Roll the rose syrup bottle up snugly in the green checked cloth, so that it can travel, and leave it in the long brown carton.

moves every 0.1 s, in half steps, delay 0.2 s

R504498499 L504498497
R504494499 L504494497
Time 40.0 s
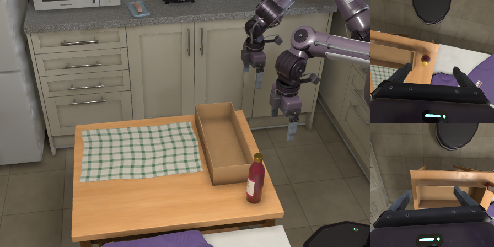C538 R561757646500600500526500403110e622662685 L572737546500600500526500403110e638659509

R504482497e493484495 L504482499e497486505
R502466498e493466495 L504466499e494470503
R504452499e495456495 L504454497e497460505
R504448499e497456494 L504450497e497458507
R504450497e495456495 L504452499e497458507
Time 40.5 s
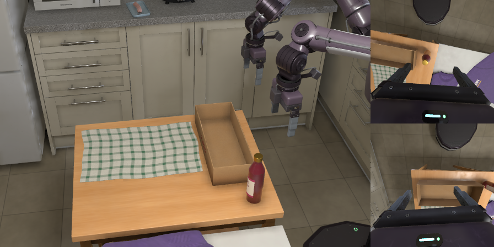C538 R561750646500600500526500403110e622656685 L572730546500600500526500403110e639652509

R502454498e495458495 L504456499e495460505
R502458500e495458495 L502460498e495462505
R504458499e495458495 L502460498e495462505
R504456497e495458495 L504458499e497460505
R504462497e491462495 L506462499e494464503
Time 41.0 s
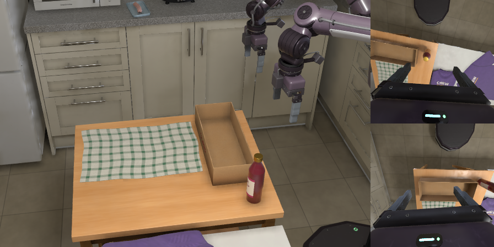C538 R561738646500600500526500403110e623644684 L571717546500600500526500403110e639640509

R504476499e489470496 L506476497e492472499
L504492497
hold
hold
hold
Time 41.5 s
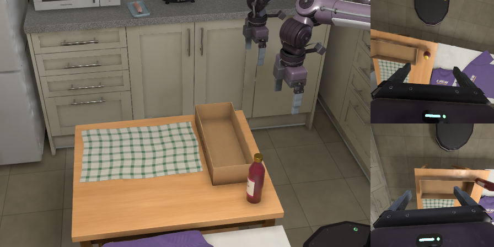C538 R561733646500600500526500403110e622638685 L572712546500600500526500403110e638634509

hold
R511508520494490503460 L509514494501504508485
R518520546491482506460 L513530490503508516500
R524530561487476508460 L518542487504512522500
R527534565485470508500 L520548485504514526500
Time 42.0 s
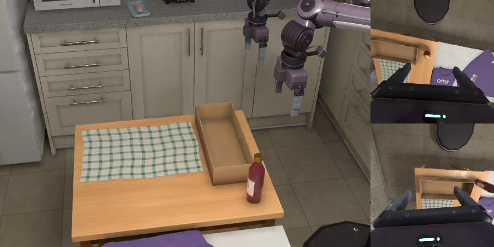C538 R562735651498600496532497405110e626641691 L572716545495600501523502403110e640636503

R525536553485468508460 L520550487504514528500
R524538535485468508460 L520550485504514528500e529524441
R522540513487468508460 L518552483504514528500e530524447
R521540495489468506462 L518550483504514528500
R521542480489468506500 L520550485504514528500
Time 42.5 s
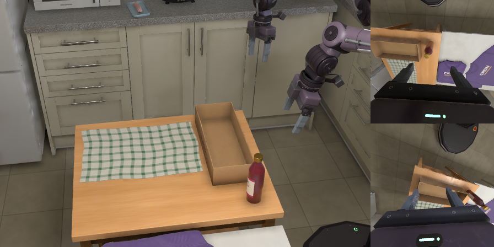C538 R568746663494598480560487421070e638654705 L577730541470595507508509401095e648642484

R520542471489468506500 L520550485502516528500e527562439
R521540466489468506500 L520550487502516528500e529576439
R521540466489468506500 L520548487504514528500e537580441
R521538464489468508500 L520548487504514528500e548576446
R520534462489466508500 L520548487504514528500e559582450
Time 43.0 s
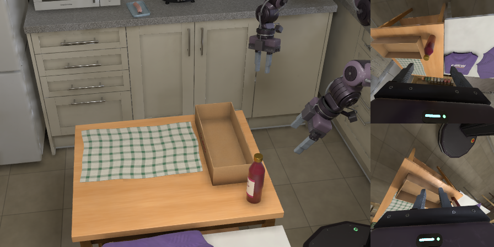C538 R573758655497595468582483445032e638661708 L582744538448584516490513401095e657660468

R520530460489466508500 L522548488504514528500e572592454
R519524454491468508500 L522546486504514528500e583594462
R518520450491468509500 L522546486504514528500e587584474
R518518448493466509500 L520548487502516528500
R516514449493466509500 L515548490503516530500
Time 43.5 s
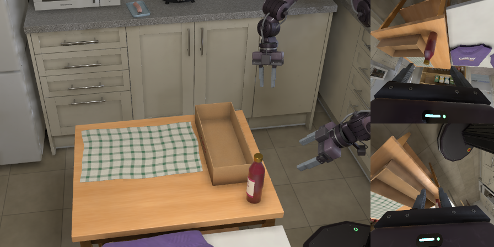C538 R577767643502591459596486475032e633668708 L587758534431567527474512404095e678683457

R516516449491466509500 L505552493505514530500e526548500
R514516449492466511500 L496556501505514530500e497554505
R516516447494466511500 L489560510503516530500
R516516447493468509500 L478562516503516530500
R516514451493468509500 L475562518504514528500
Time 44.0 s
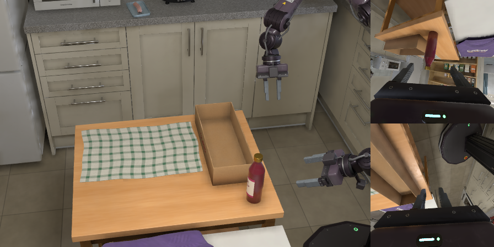C538 R581772629508589455600496509032e622665702 L587773534420546539459506409095e681697458

R514510459493474507500 L479552518504510522500
R513508469495480505500 L486534514503508516500
R510504484 L495516509
R506498497498498502500
hold
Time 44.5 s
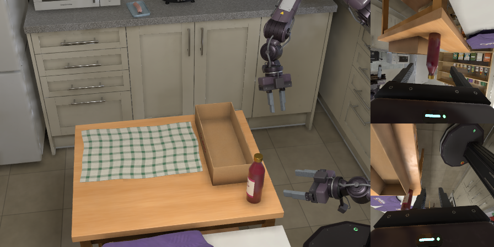C538 R584775618513587453595502530032e613663695 L582786537418531548450500414095e670709463

R502498502
hold
hold
L480508511500500502495
L459516523
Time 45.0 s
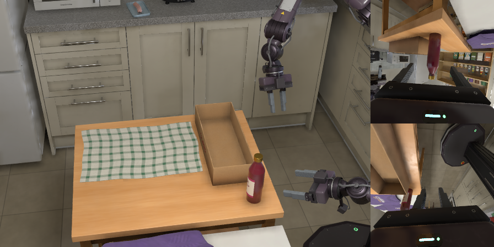C538 R584775619513587452595502530032e614664695 L582786537418531548450500413095e670709463

L448520529e448524529
L442522532
L440522532
L442522532
L446520529
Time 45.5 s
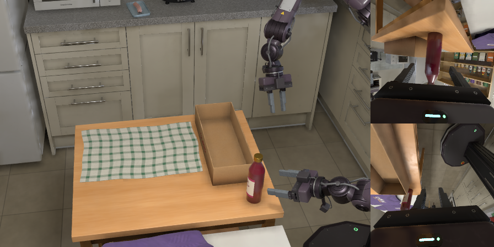C538 R584775619513587452595502530032e614664695 L567792545418530548450500414090e657716471

L452520526
L461514522
L472508517
L487506508e482502517
hold
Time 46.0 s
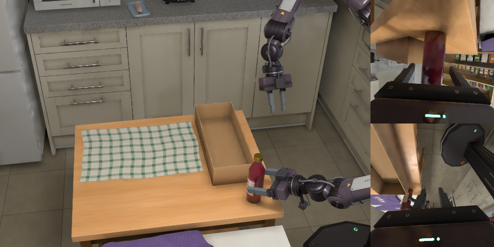C538 R584775619513587452595502530032e614664696 L554797552418530548450500413090e649722480

hold
hold
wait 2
L504496497
hold
hold
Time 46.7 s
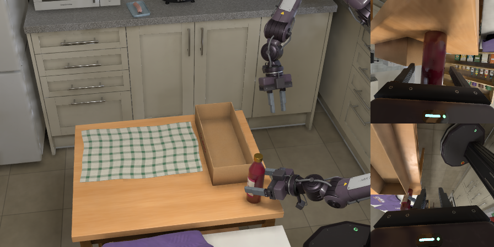C538 R584775619513587452595502530032e614663695 L554797552418530548450500413090e648722481

L504498499
hold
L504498499500500500460
L502498500500500500460
L502498500500500500460
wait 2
L502498498500500500460
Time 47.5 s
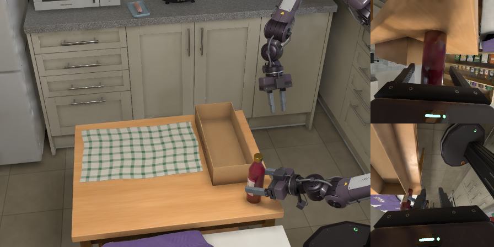C538 R584775619513587452595502530032e614663695 L554797552418531548450500413076e648722480

L502498498500500500460
L504498499500500500490
L504498499500500500490
L504498499500500500490
hold
hold
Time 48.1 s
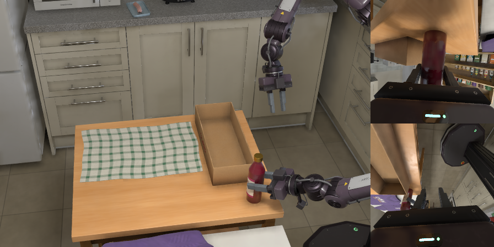C538 R584775619513587452595502530032e614663695 L554797552418531548450500413053e648721480

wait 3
L504472499
L504446499498502500500
L499424496496504503500
L505426495492508499500
L507448493482514499500e496446476
L509478492475518498500e486450488
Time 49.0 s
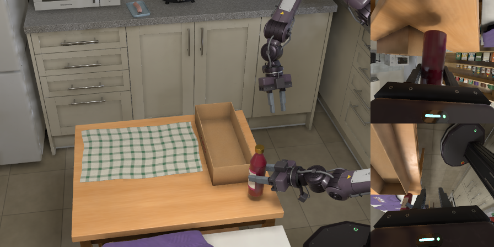C538 R584775619513587452595502530032e614663696 L555784552420534549447497415053e650713474

L509494492473520496500e485458494
L511496490473522494500
L512496488473522494500
L512496488473522496500
L513496490473522496500
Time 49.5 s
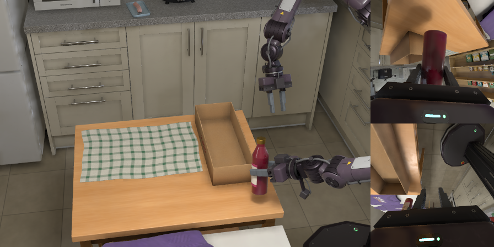C538 R584775619513587452595502530032e614664696 L557782549432551553431480430053e648700470

L513496490473520496500
L511496490473520496500
L510496488473522494500
L512496486473522494500e485476508
L512496486473520496500e487480508
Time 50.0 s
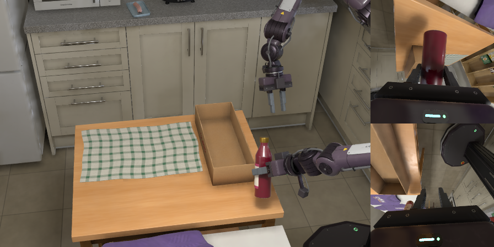C538 R584775619513587452595502530032e614664696 L560782547445567550418468453053e644690471

L512496488473520496500
L512494486473522496500
L512496486473522494500e479478518
L512496486473520494500e481488517
L512494486471520497500e479484520
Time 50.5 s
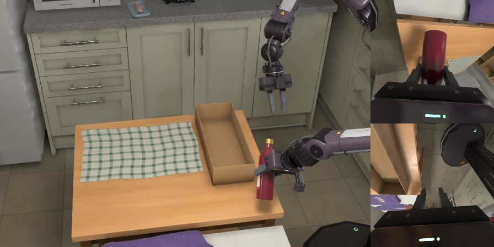C538 R584775619513587452595502530032e614664696 L562782543457580542410463478053e641684473

L512494484473522496500e476478524
L510492486473522496500e471472531
L512494484473520494500
L512494484473520494500
L512492484473522496500
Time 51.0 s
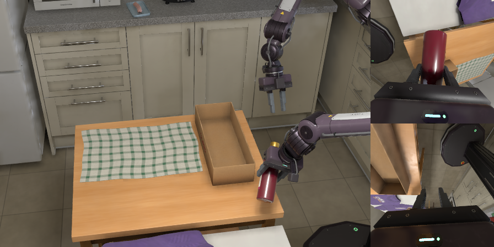C538 R584775619513587452595502530032e614663695 L565782539469592524406466509053e634677480

L512492484471522497500
L509492482471520495500e475490534
L509492482473520494500e478500530
L512492484473522496500e482504525
L512492484473522496500e480506528
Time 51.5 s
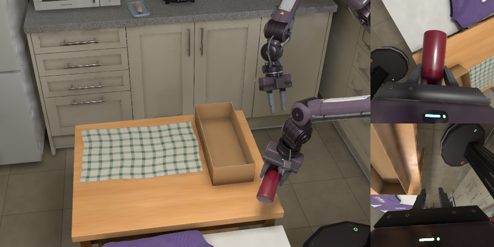C538 R584775619513587452595502530032e614664696 L567781535477597504409477536053e629672488

L509492482473520494500
L509492482473520494500
L509490482473520496500e481498533
L508492489477518498500e485510523
L509494491483514497500
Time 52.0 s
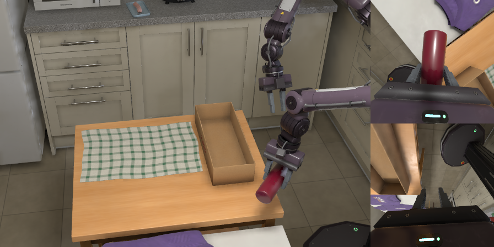C538 R584775619513587452595502530032e614664696 L568779530480596482418494558053e624671496

L505494493
hold
hold
hold
B500499500
B500497501
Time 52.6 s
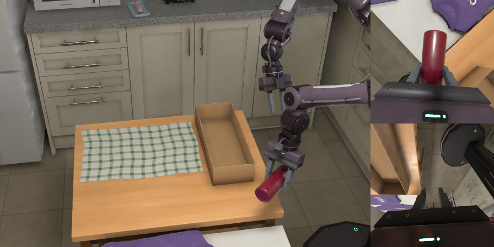C538 R584775619513587452595502530032e614663695 L569779529481595476422500563053e623672498

B500493503
B500488505
L502494502498500500500 B500484507
B501481508
B501478509
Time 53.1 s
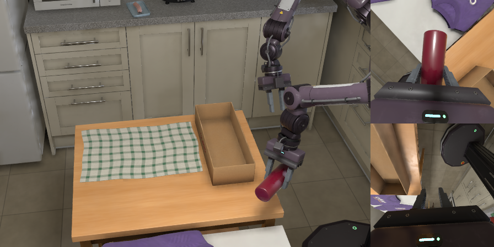C538 R583775621513587453595502531032e611663699 L569779531481595476421500562053e623672502

B501474510
L504496499 B500471512
B501468514
B501464515
B501461516
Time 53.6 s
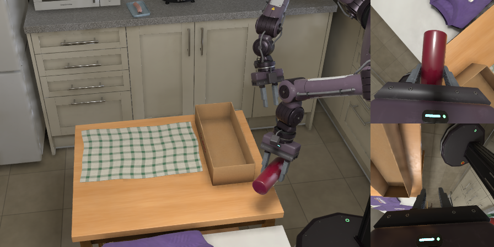C538 R577775630515587453594502535032e602663710 L567779540482595475419500559053e622672514

B501458518
L502496502 B501455519
B501453519
B502451520
B502448522
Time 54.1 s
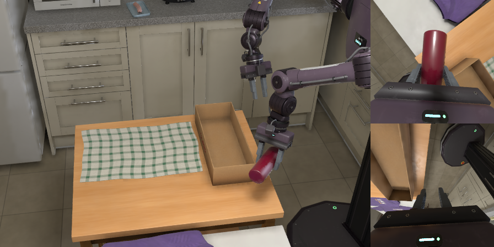C538 R568775644518587454591502541032e587663726 L564779553484595474415500553053e620672532

B502446523
B502444523
B502442524
B502441525
B502440525
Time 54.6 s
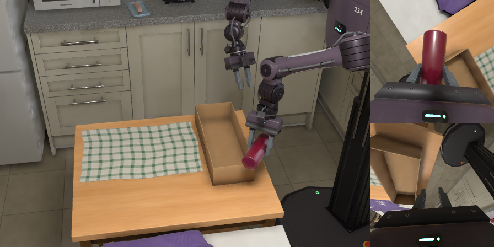C538 R554775662522587456587502549032e566663745 L558779571486595472411500545053e616672555

B502439525
B502438526
B502438526
B502437526
B502437526
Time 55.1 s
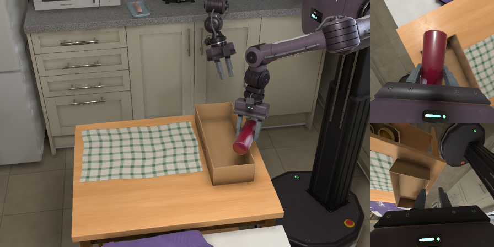C538 R537775680526587458582502557032e540663764 L550779590489595471407500536053e610672580

B503437526
B503437526
B502438526
B502440526
B502440525
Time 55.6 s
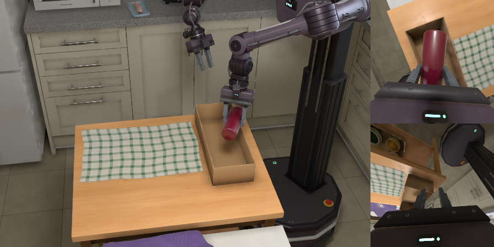C538 R518775697531587461576502565032e512663781 L540779609492595470404500527053e600672605

B502441524
B502443524
B502445523
B502447522
B502449521
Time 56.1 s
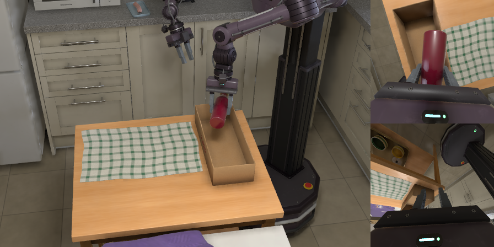C538 R498775711534587464569502572032e485663794 L528779626495595470402500517053e589672627

B501451521
B501454520
B501457518
R504498501 B501459517
B501462516
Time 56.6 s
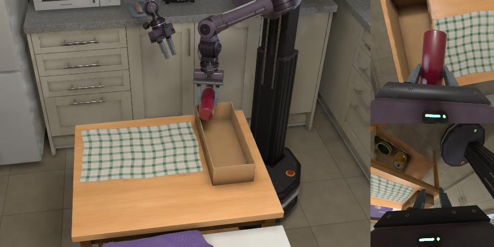C538 R481775721537587467563502577032e462663803 L518779639497595469400500510053e579672644

B501465514
B501469513
B501472512
B501475510
B500479508
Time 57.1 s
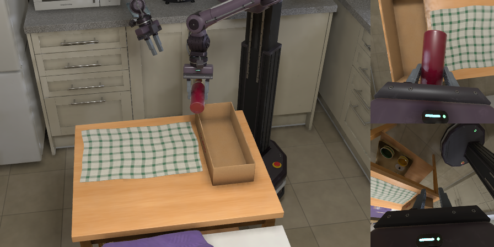C538 R468775728539587469559502581032e445663808 L509779647499595469400500504053e570672655

B500483507
B500486506
B500490505
B500494503
hold
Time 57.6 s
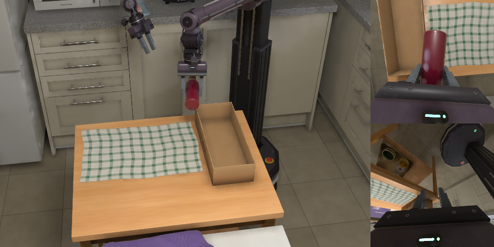C538 R461775731539587471557502582032e437663810 L505779652500595469400500501053e566672661

B503498500
B507497501
B512494502
B517491503
B522489504
